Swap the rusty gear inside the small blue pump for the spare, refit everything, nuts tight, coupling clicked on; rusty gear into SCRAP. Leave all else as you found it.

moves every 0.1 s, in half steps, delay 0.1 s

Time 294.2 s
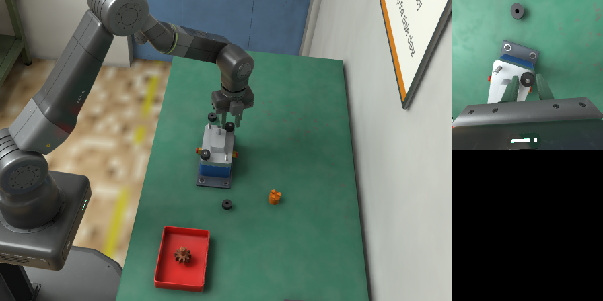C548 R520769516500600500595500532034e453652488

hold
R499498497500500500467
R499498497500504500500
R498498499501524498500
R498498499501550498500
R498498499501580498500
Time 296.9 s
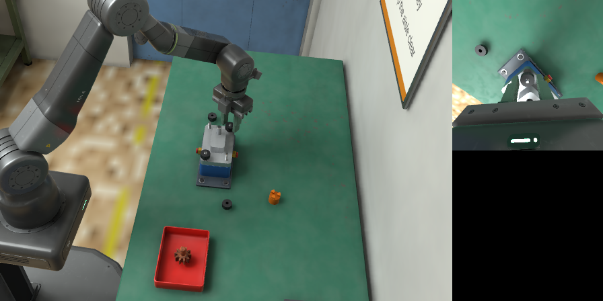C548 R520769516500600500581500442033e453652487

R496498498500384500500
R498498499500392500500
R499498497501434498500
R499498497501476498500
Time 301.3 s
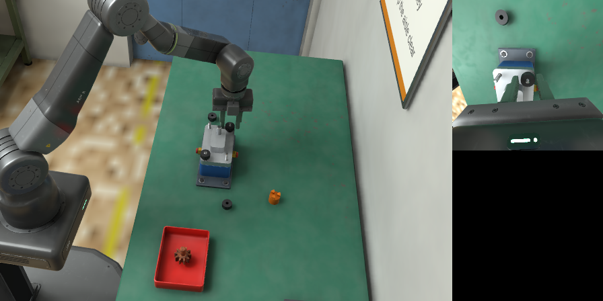C548 R520769516500600500599500513034e453652488

hold
hold
hold
R496498498501500498466
R496498498501504498500
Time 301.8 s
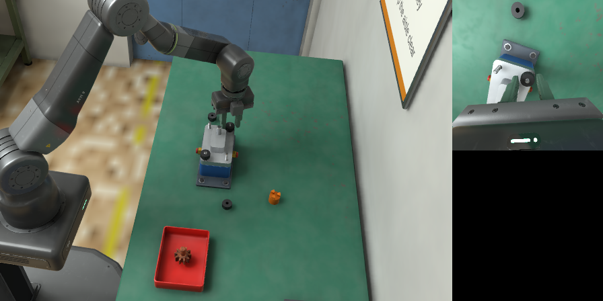C548 R520769516500600500595500532034e453652488

R498496499500524500500
R498498499502550501500
R496498498502580501500
R496498498500602500500
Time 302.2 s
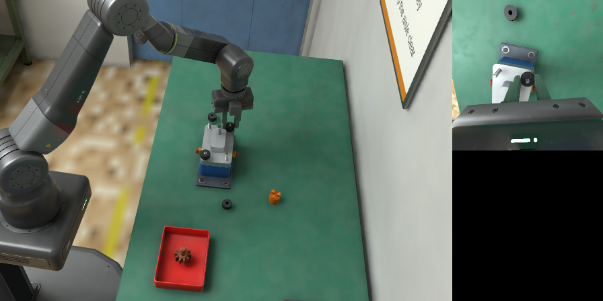C548 R520769516500600500599500514027e453652487

R496498498500612500500
R496498498500616500500
R496498498500616500500
R496498498500614500500
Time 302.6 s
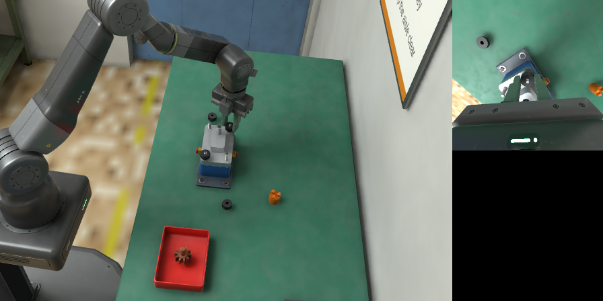C548 R520769516500600500578500438027e453652488

R496498498500614500500
R496498498500608500500
R496498498500568500500
R496498498500524500500
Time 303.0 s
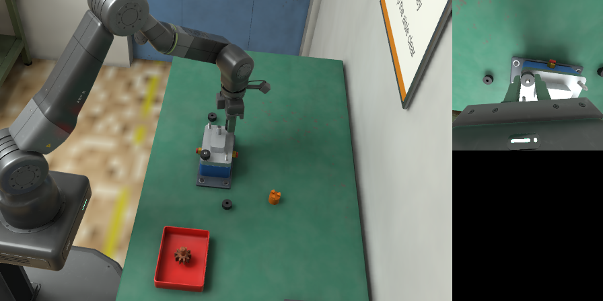C548 R520769516500600500505500400027e453652488

hold
hold
R496498498500498500510
R496498498500494500507
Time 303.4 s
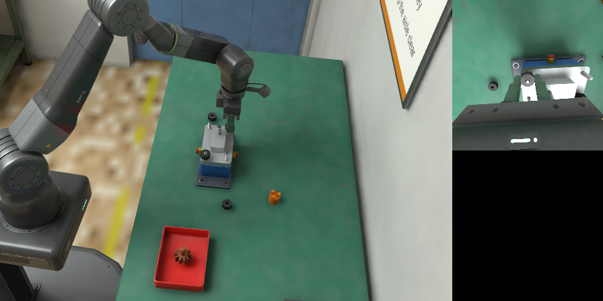C548 R520769516500600500495500400027e453652488

R496498498500474500500
R496498498500450500500
R498498499500420500500
R498498499500398500500
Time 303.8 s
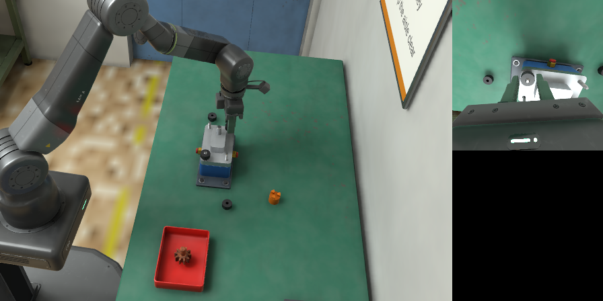C548 R520769516500600500521500402034e453652488

R498498499500388500500
R499498497500384500500
R499498497500384500500
R498498499500386500500
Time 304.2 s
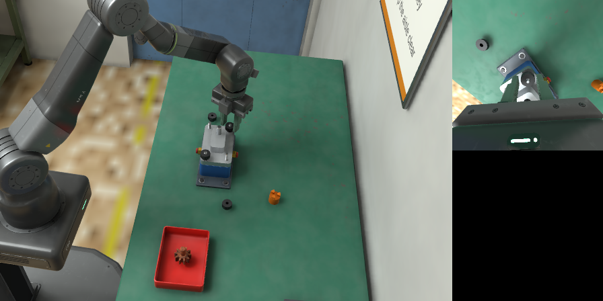C548 R520769516500600500587500451034e453652488

R498498499500386500500
R498498499500392500500
R497498496500432500500
hold
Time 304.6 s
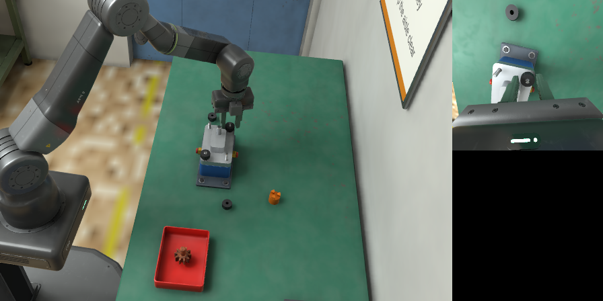C548 R520769516500600500596500529034e453652488

hold
R498498499
R498498499501500498467
hold
R498498499500504500500
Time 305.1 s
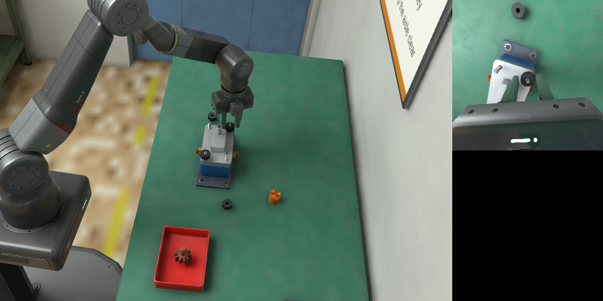C548 R520769515500600500595500533034e453652488

R498498499500524500500
R498498499500550500500
R498498499500580500500
R498498499500602500500
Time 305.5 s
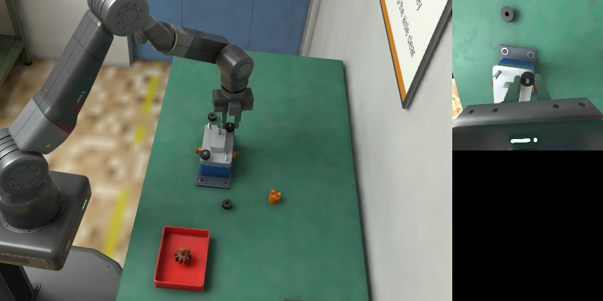C548 R520769516500600500600500506027e453652488

R498498499500612500500
R498498499501616498500
R498498499501616498500
R498498499500614500500
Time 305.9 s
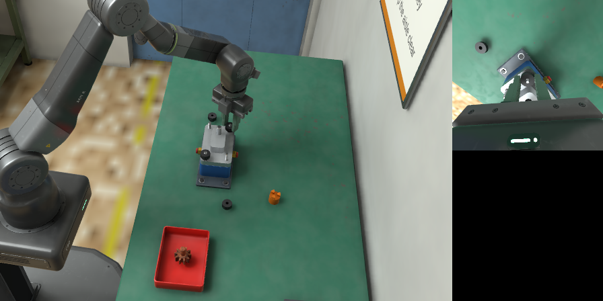C548 R520769516500600500571500430027e453652488

R498498499500614500500
R498498499501608498500
R498498499501568498500
hold
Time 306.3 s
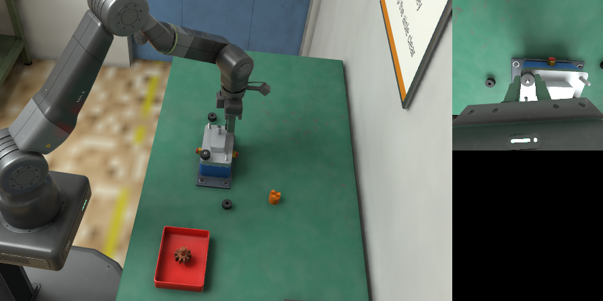C548 R520769516500600500499500400027e453652488

R498498499500504500500
hold
hold
R498498499500498500510
R498498499500494500507
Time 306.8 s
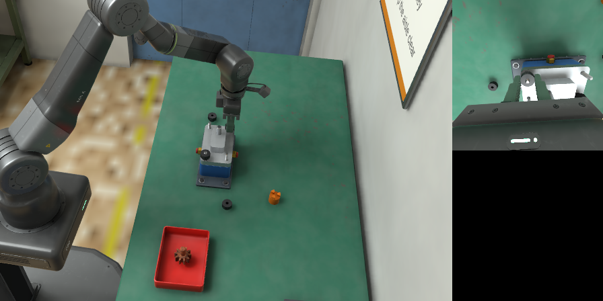C548 R520769516500600500495500400027e453652488

R498498499500476500500
R498498499500452500500
R496498498500422500500
R496498498500398500500
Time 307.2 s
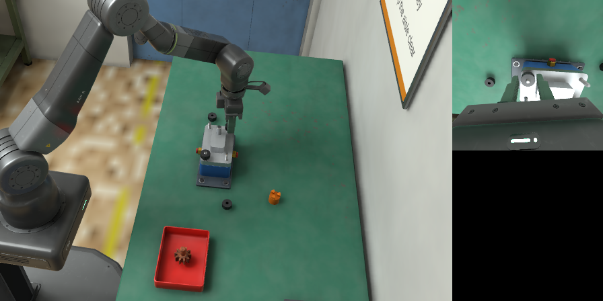C548 R520769516500600500514500401034e453652488

R497498496500386500500
R499498497500384500500
R498498499500386500500
R498498499500386500500
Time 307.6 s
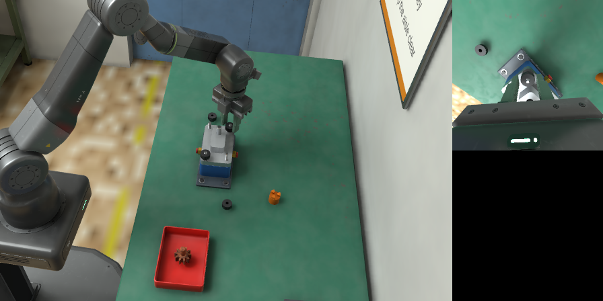C548 R520769516500600500582500442034e453652488

R496498498500384500500
R497498496500392500500
R498498499500434500500
R498498499500476500500
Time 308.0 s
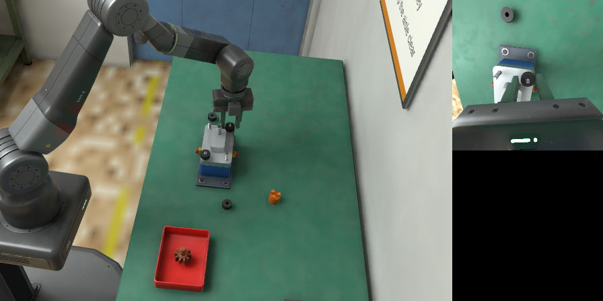C548 R520769516500600500597500523034e453652487

hold
hold
R499498497501502498467
hold
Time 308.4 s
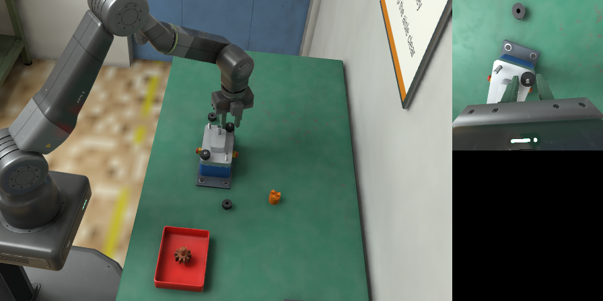C548 R520769516500600500594500533034e453652488

R498498499500500500500
hold
hold
hold
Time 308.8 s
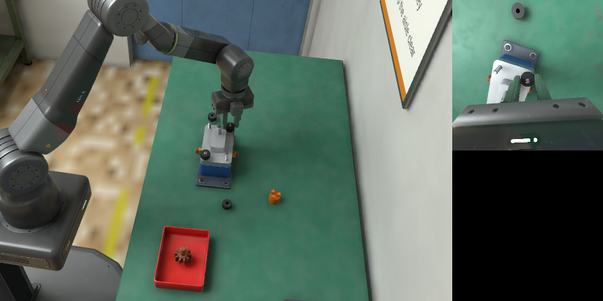C548 R520769516500600500595500533027e453652488

R498498499500508500500
R498498499500544500500
R498498499500582500500
R498498499500600500500
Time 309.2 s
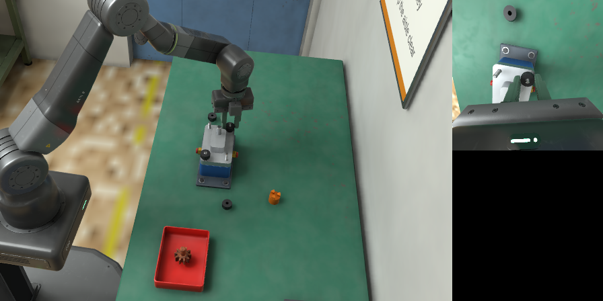C548 R520769516500600500599500510027e453652488

R498498499500604500500
R498498499500604500500
R496498498500598500500
R496498498500574500500
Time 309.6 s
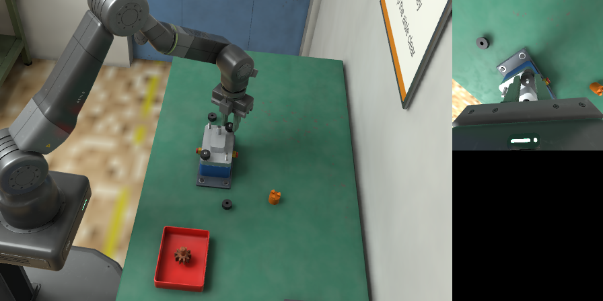C548 R520769516500600500579500438027e453652488

R496498498501550498500
R498498499500540500500
R498498499500536500500
R498498499500536500500
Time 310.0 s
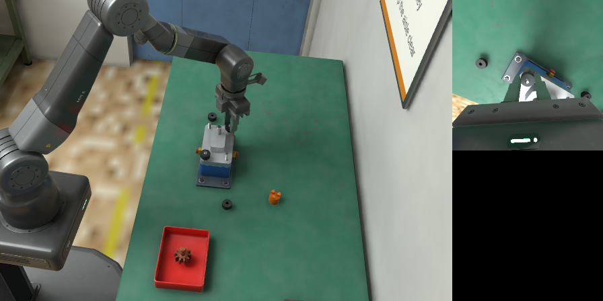C548 R520769516500600500551500414027e453652488

R496498498500534500500
R496498498502528501500
R496498498503520499500
R498498499500496500500
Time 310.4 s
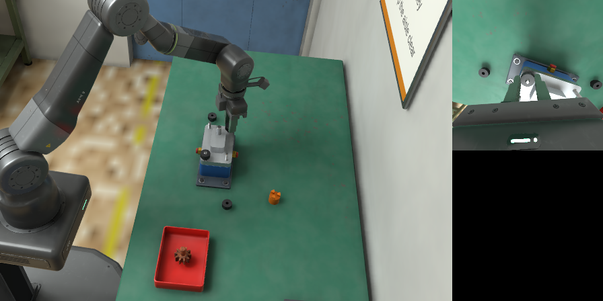C548 R520769516500600500532500405027e453652488

hold
hold
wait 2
R498498499501516498500
R498498499501528498500
